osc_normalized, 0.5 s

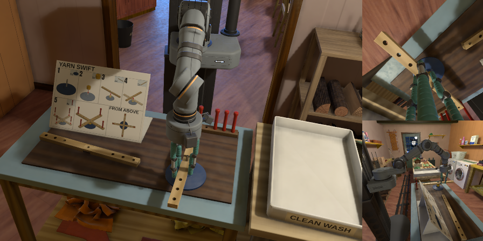R 677 -45 85, 0 1 -100, -22 -98 -1, 43. Base. Camera 1429 -83 820, -81 3 -59, 0 100 6

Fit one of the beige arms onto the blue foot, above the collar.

[0.013, 0.007, -0.025, 0.003, -0.012, -0.007, 0.50, 0.000, 0.000, 0.000]
